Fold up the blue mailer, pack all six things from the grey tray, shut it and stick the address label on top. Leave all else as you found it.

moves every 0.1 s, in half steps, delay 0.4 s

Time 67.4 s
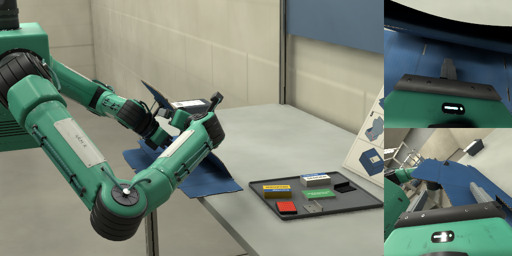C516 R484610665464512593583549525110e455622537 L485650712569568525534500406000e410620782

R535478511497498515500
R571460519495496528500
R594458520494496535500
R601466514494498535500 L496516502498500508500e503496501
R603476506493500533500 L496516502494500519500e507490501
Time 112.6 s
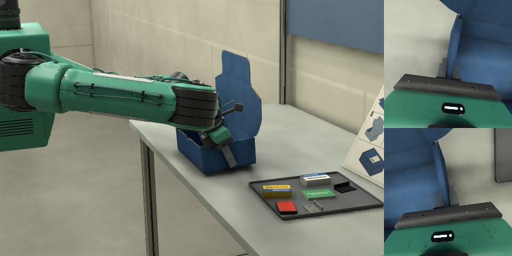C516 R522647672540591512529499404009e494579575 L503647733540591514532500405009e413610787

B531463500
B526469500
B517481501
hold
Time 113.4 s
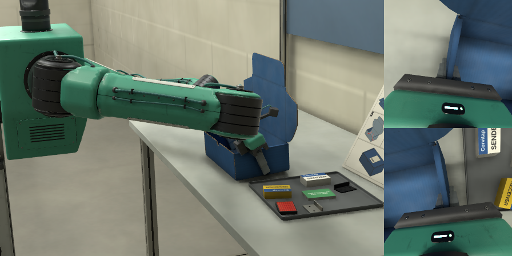C516 R546648658540591512530500404009e516579562 L526648718540591514532501405009e435610773

hold
hold
hold
R496502502504502498500 L495502496
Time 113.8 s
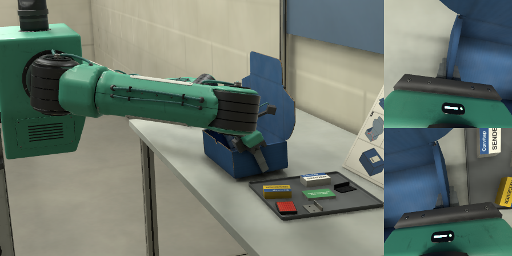C516 R544647659540591512530499404009e516579562 L524647720540590514532500405009e435610774

R498508501504502498521 L495508496498500501521
R498506501
hold
hold
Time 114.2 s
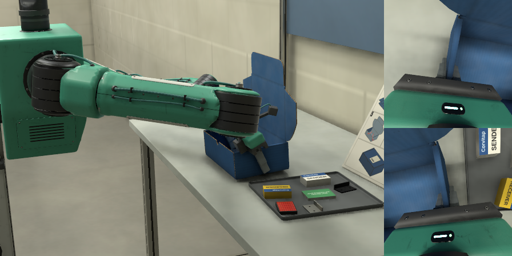C516 R545647659540591512530499404009e516579562 L525647719540591514532500405009e435610774

R495492498 L496492497
R484458495 L486456494
R470420491 L473418492
R464398488e500452484 L467398493
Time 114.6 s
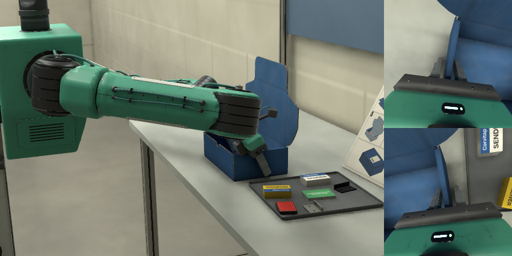C516 R545648659541590513529500404030e516580562 L524649719540591513532500405030e435611773

R468404483500500500510e499452480 L470400495500502500500
R502430465499502507500e494460472 L481416508498512501500
R540458443496502514515 L492436520496524502500
R564478429495504516500 L501450531495532503500
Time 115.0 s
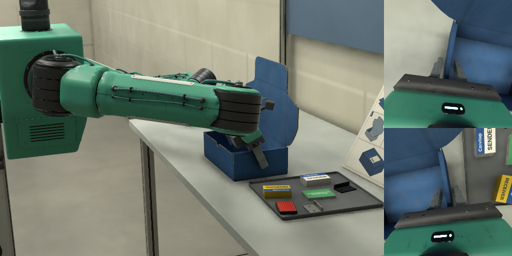C516 R542640658541590513529501404030e516577560 L522640718540591513532500405030e435608775

R570488426495504516510 L504456537494534501500
R571492426495504516500 L504458537494536501500
R573494425493504517510 L504458537494538501500
R570496426495502516500e494494485 L505458538494536501500
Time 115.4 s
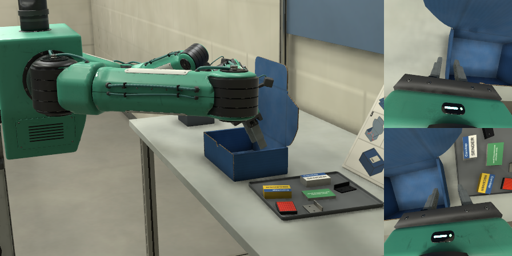C516 R542625651537592512528501404050e514568553 L517622719541591508523498403030e435601779

R572498427496504514500e497494490 L505458538496536500500
R573510429496512509500e500500496 L507458535496536500500
R567522435498518505500 L510460531494536501500
R544518459498514501500 L512460527495536498500
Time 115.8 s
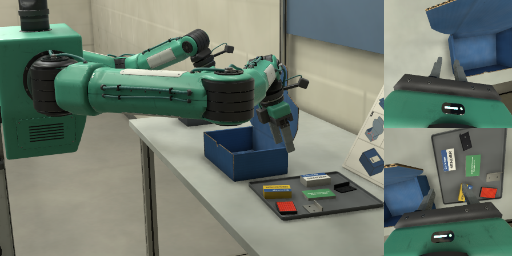C516 R557623636525597508525501403070e511568545 L519614727540592494497494400030e429595785

L513464520495534496504e507480501
L510470515496534493500
L512472514496534488503
R497498499500500500500 L514474509496534488500
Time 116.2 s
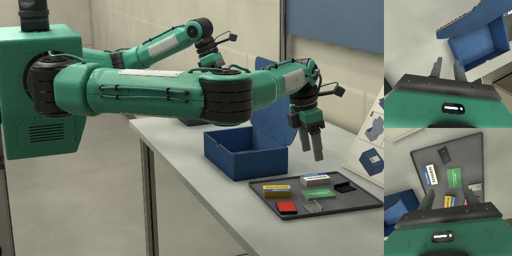C516 R572625621517598505518501402070e510568542 L520605735536591480471490405030e426591787

L517474507496534488503
L517474507496534488500
L517474507496534488504
L518472504496534488500
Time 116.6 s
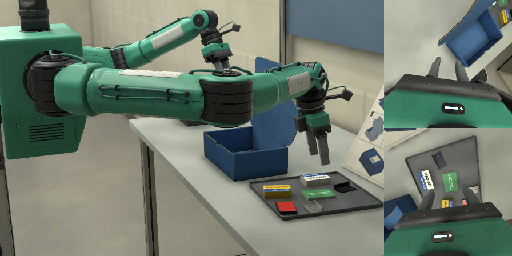C516 R574626619518598503516501401070e510568542 L523598739534589468447490416037e427588788

L518472504494536489503
L518474504496536488500
L518474504496534488503
L518474504496532488500
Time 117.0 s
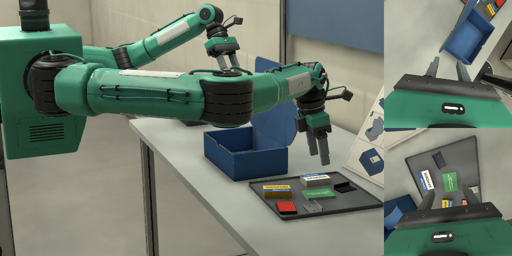C516 R574626619517598503516501401070e510568542 L527593740531585457427493432044e430588786

L516474505496532488500
L510484502496520493500
hold
L497498499
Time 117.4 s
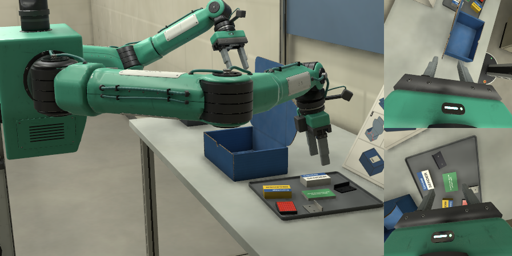C516 R574626619518598503516501401070e510568542 L532588742525581447411497454050e436586783

hold
hold
hold
R499498498
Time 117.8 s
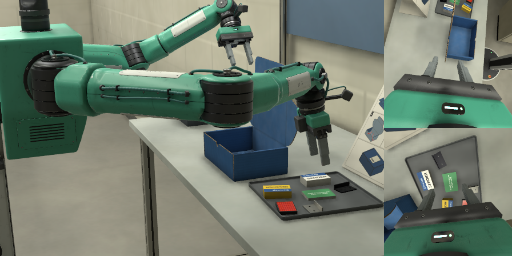C516 R574626619518598503516501401070e510568542 L535585742521578441405501468050e440584780

L496498500
hold
hold
hold
R495530496500500500503
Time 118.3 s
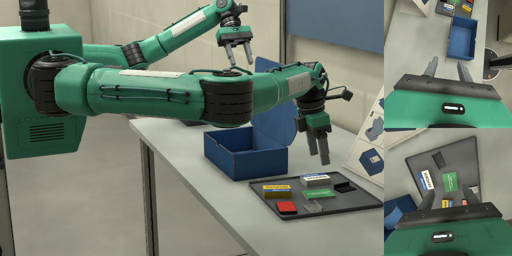C516 R574626619518598503516501401070e510568542 L534585742521578441405501468050e440584780

R494562492
R494576489500502500500
R495572491
R495566496
R496558500e500524509
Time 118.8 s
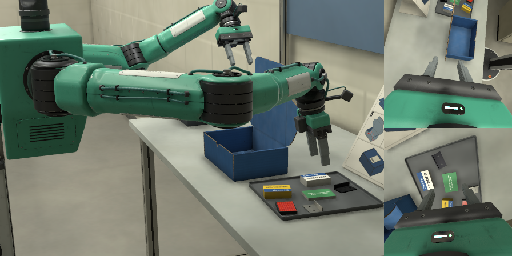C516 R574628619518598503516501401074e510569542 L534585742521578441405501468050e440584780

R498538501e504512512 L498498501
R497522499
R497508499
hold
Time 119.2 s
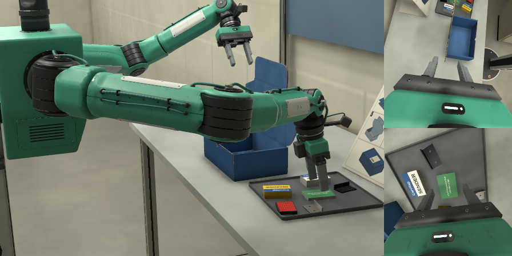C516 R574644617517598503515501401073e510576542 L534585742521578441405501468050e440584780

R497500499500500500460
R497500499500500500460
R497500499502500499460
R497500499500500500460
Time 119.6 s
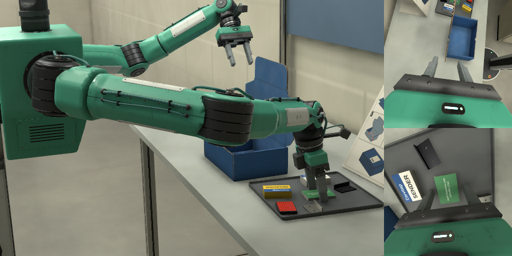C516 R574650617518598503515500401073e510578543 L534585743521578441405501468050e440584780

R497500499501500502490
R497500499501500502490
R497500499500500500490
hold
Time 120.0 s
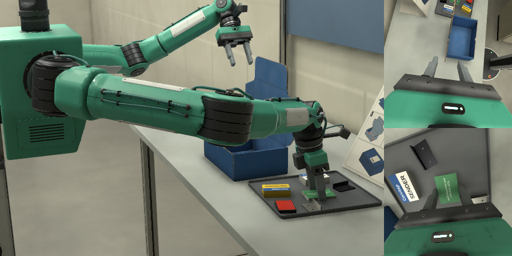C516 R574650617518598503515501401051e510578542 L534585742521578441405501468050e440584780

hold
hold
hold
R497472499
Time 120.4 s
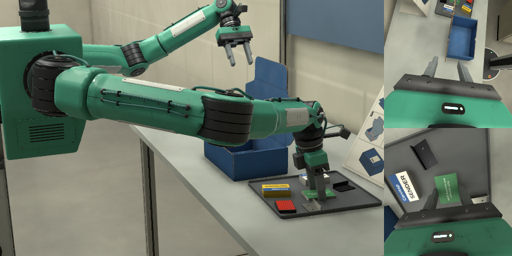C516 R574650617518598503515501401051e510578542 L534585743521578441405501468050e440584780

R497444499
R492416506502496499500 L497498499502500499500
R478410518500492500500
R456422537500492500500e507464510
R437440556500494500500 L497498499e504494498
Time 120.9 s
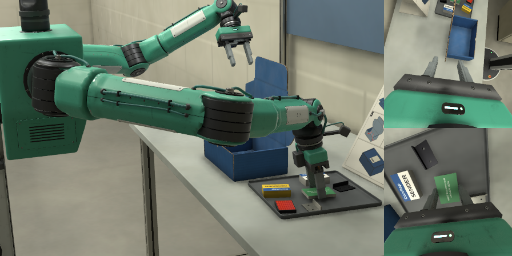C516 R574647617518598503515501401051e510577542 L534585743521578441405501468050e440584780

R431454571500492500500e512482530
R436460580501492502500e519492544
R443478585499494503500
R456482596500496500500
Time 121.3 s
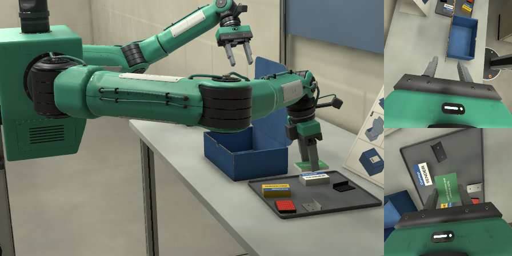C516 R567631623518598505519501402051e510570541 L534585742521579442405502468050e440585780

R461492600500496500500
R463494601500494500500e522500588
R465494600502494499500e519498590
R467496599502496499500e515502592
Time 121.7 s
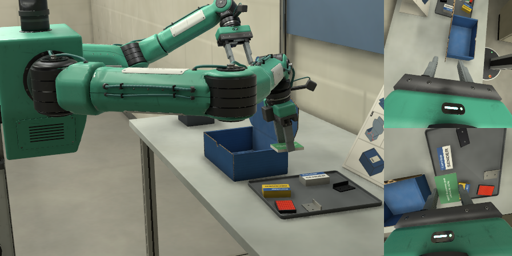C516 R555623640517598505524501403051e513567549 L534585742521579442405502468050e440584780

R468508597502496499500e511508592
R471522586502494499500e506512583
R481556549
R496584509500496500500
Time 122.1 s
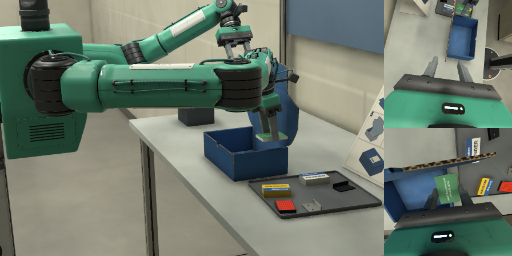C516 R548623662517598505528500404051e517566566 L534585742521579442405502468050e440584780

R502598487
R504592486
R500568491502500499500e496534502
R496538497
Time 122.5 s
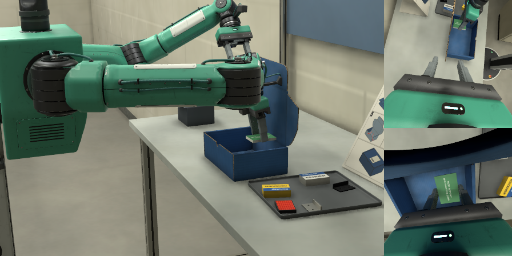C516 R543631677517598506531500405051e519569582 L534585743521579442405502468050e440584780

R496518497
R497508499500500500514
R501500497500500500511
hold
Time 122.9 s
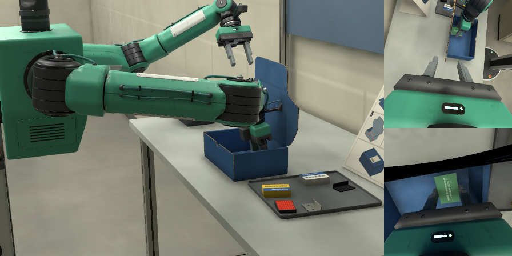C516 R544648675517598506531500405051e518579582 L534585742521579442405502468050e440584780

hold
R497492499
R499460498
R499424498
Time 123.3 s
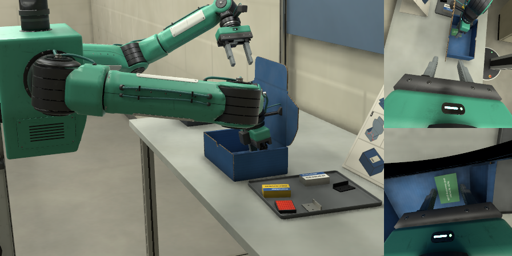C516 R544650675517598506532500405062e518580582 L534585743521579442405502468050e440584780

R496400502e504448500
R494396506
R496404497500494500500
R498422483500488500496
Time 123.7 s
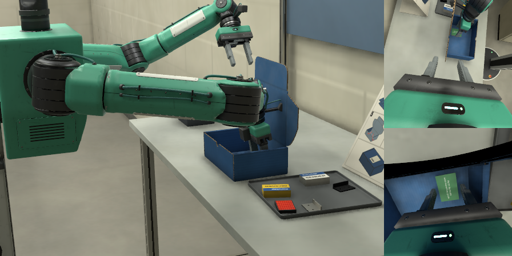C516 R544645675517598506531501405062e518579582 L534585743521579442405502468050e440584780

R502454461500478500500
R505482441500468500494
R506498431500464500500
R505502429500464500500e491504432
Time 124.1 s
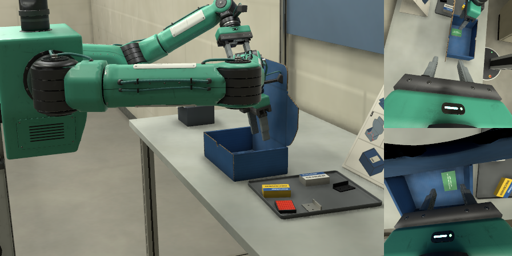C516 R543624675517598507534501406062e519568580 L534585743521579442405502468050e440584780

R505504429500464500500e488502431
R506504426499462498495e485504433
R504504427499462498500e484506436 L497498499
R505504429500464500500
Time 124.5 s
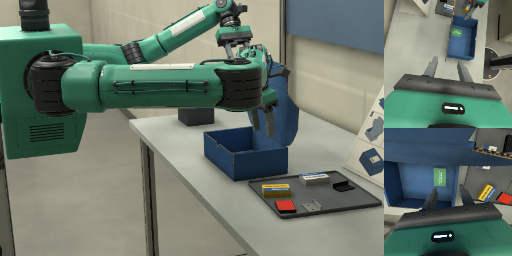C516 R545621663515598511555501416055e518567568 L534585742521579442405502468050e440584780

R508508426498464501500
R506512422498464501500
R508514417499464498500
R508516417499464498500
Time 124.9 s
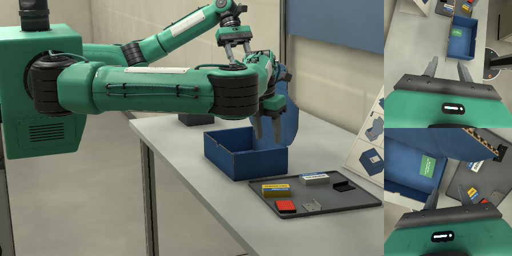C516 R546622648512598514576500435050e514567553 L534585743521579442405502468050e440584780

R505520416500464500500e469504442
R507520415500462500500 Le504502495
R508518417499462498500e465510448
R508516417499464498500e466516453
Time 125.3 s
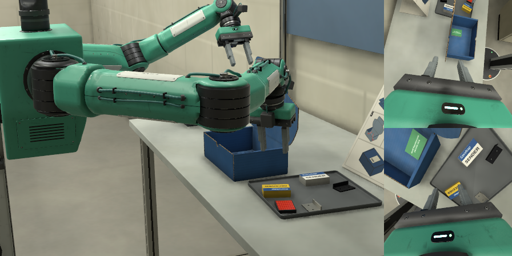C516 R548625631508598517590500457050e508569538 L534585743521579442405502468050e440584780

R504524414498464501500e469512460
R506516422498466501500
R504510452499478498500
R500502484
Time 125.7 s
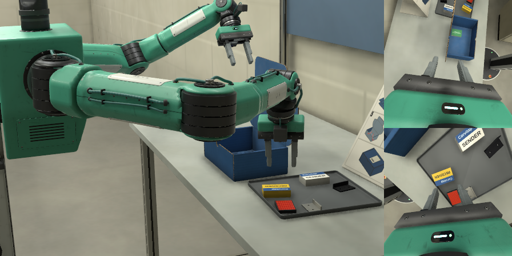C516 R549629614504598518599499484050e501570526 L534584742521579442405502468050e440584780

R497498499
hold
hold
hold
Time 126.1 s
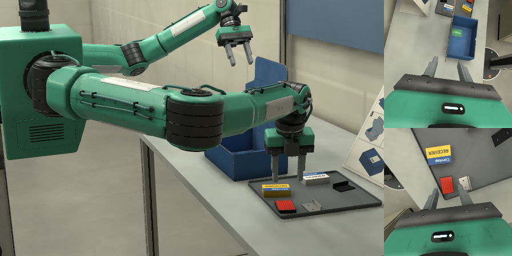C516 R551633601500598519600499503050e494571517 L534585742521579442405502468050e440584780

R496534502500504500495
R496568502500506500500
R496580502
R498568501500502500500
R496544502
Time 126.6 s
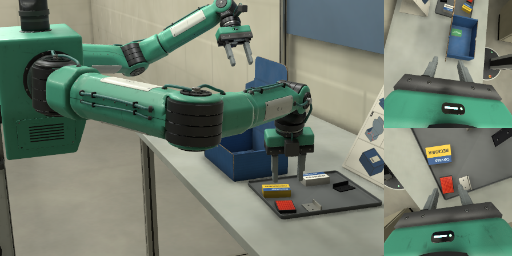C516 R551633601500598518600499503050e494571517 L534585742521579442405502468050e440584780

R497522499
R497520499500500500460
R497520499500500500460
R497520499499500498460
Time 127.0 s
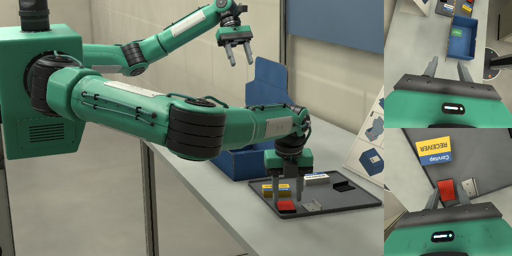C516 R551648601500598518600500500045e495577519 L534585742521579442405502468050e440584780

R497520499500500500478
R499520498500500500500
hold
hold
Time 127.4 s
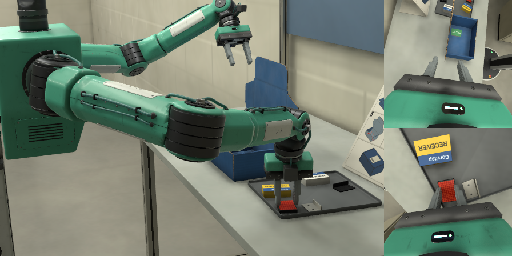C516 R551648601500598518600500500022e495578519 L534585743521579442405502468050e440584780

hold
R498490496
R498466496500502500514e497484495
R499460498502516499509e496480493
R495472498502530499500
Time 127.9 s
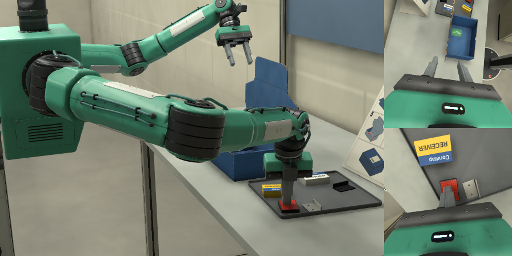C516 R550648601500598518600500500000e495578519 L534585743521579442405502468050e440584780

R493484499500538500506
R498488501500538500514
R498492501500538500500
R497492499500538500507
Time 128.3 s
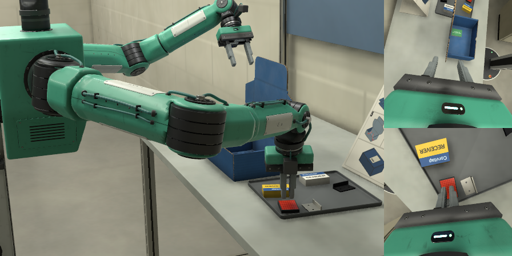C516 R551643601502598519600500492008e495575518 L535585742521579442405502468050e440584780

R496490497500538500500
R496490497500538500507
R497490499500540500500
R497490499500538500507e505492504
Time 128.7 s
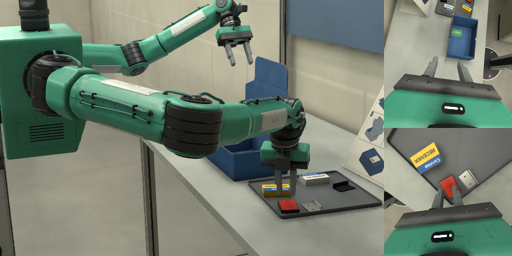C516 R550641601507598517594500465029e494575517 L534585742521579442405502468050e440584780

R496490500500538500500
R496490500500538500508
R497492499501538502500
R497492499501538502506
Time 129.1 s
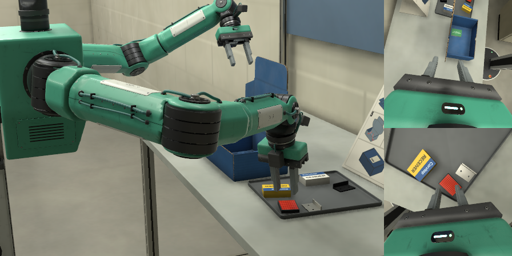C516 R550640600511598515579500439043e493574516 L534585742521579442405502468050e440584780

R497492499500538500500
R496490500500538500508
R496490500500538500500
R497490499500538500507
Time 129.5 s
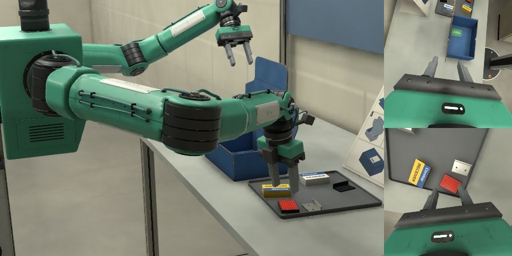C516 R550638600514598511559501419057e493573516 L534585742521579442405502468050e440584780

R497490499500538500500
R497492499500538500507e510492510
R497492499500538500500
R497490499500536500500
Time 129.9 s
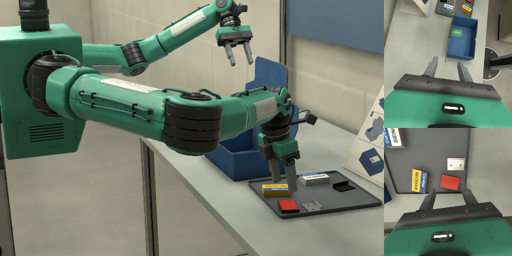C516 R549636600517598507534501406072e494573517 L534585742521579442405502468050e440584780

R496492500500522500500
hold
hold
hold
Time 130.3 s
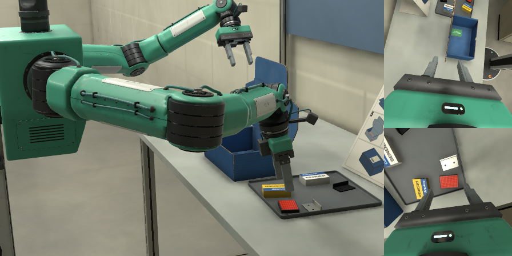C516 R549635600518598502506501400079e495572518 L534585742521579442405502468050e440584780

R497528499500500500500
R495558498500502500500
R495568498
R497558499
R498540501
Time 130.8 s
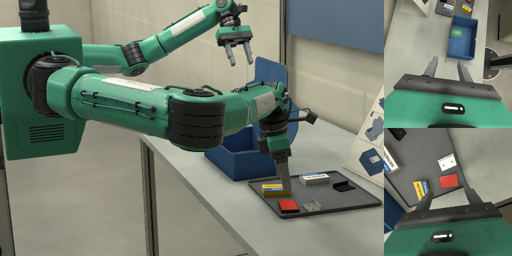C516 R549634600518598501500501400079e495572518 L534585742521579442405502468050e440584780

R496522502
R496508502
hold
hold
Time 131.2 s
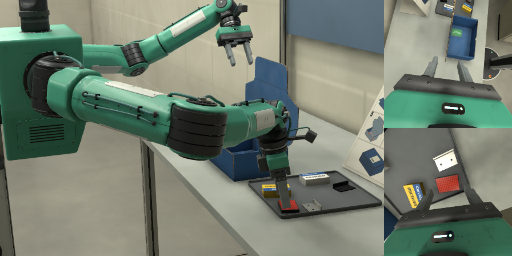C516 R549647600518598500499500400079e496577519 L534585742521579442405502468050e440584780

R497498499502500499460
R497498499502500499460
R498500501500500500460
R498500501500500500460
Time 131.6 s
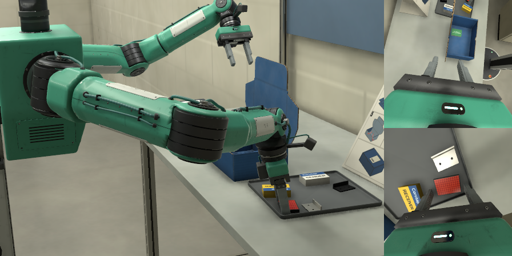C516 R549650600518598500499500400079e496578520 L534585742521579442405502468050e440584780

R498500501500500500490
R499500498500500500490
R499500498500500500490
hold
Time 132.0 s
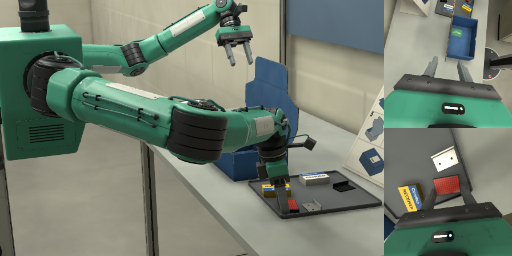C516 R549650600518598501499501400061e496578519 L534585742521579442405502468050e440584780

R498500501
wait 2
R497472499
R498444501e502476499
R498418513500494500500e507468505
R494414531500488500500e516470517
R490432562500488500500
R486458589500490500500
